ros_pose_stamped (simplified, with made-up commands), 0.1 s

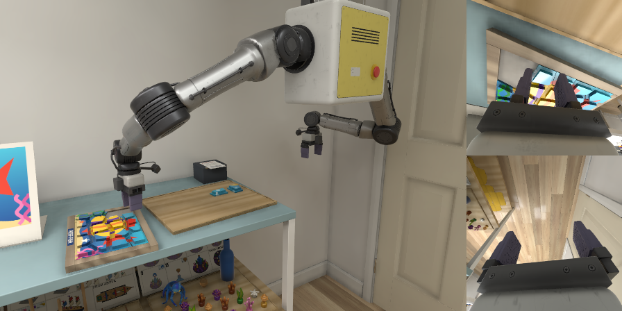R 339 -354 940, 0 0 -100, 0 -100 0, 94. L 356 554 920, 0 1 -100, -100 -2 0, 41. Base. Camera -565 893 1287, 75 -62 -23, -64 -77 -2
right_pose: {position: {x: 0.3385, y: -0.3541, z: 0.9397}, orientation: {x: -1.000, y: 0.000, z: 0.000, w: 0.001}}
right_gripper: {position: 0.0940}
left_pose: {position: {x: 0.3557, y: 0.5539, z: 0.9203}, orientation: {x: -0.716, y: 0.699, z: 0.002, w: 0.002}}
left_gripper: {position: 0.0411}
base: {forward: 0.0000, left: 0.0000, turn_left: 0.000}

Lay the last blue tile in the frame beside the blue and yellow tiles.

right_pose: {position: {x: 0.3382, y: -0.3558, z: 0.9401}, orientation: {x: -1.000, y: 0.000, z: 0.000, w: 0.000}}
left_pose: {position: {x: 0.3532, y: 0.4994, z: 0.9220}, orientation: {x: -0.713, y: 0.701, z: 0.001, w: 0.001}}
left_gripper: {position: 0.0621}
